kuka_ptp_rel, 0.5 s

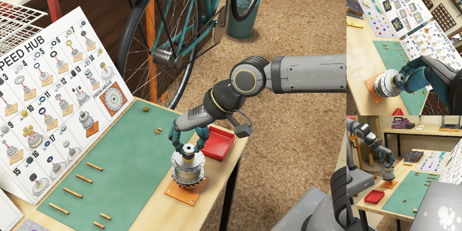R joints -35 -20 -17 129 12 37 -31, 374 139 134, 0 -1 -100, 76 65 -1, 18, tips 13 24 104, 20 54 106, 5 55 106. Torso joints 440. Camera 14 538 722, 53 -51 -68, -69 -72 1

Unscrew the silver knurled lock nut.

PTP_REL {A1 -5.98, A2 28.84, A3 -17.66, A4 -24.85, A5 20.56, A6 46.37, A7 -69.25}
GRIP(2.7)
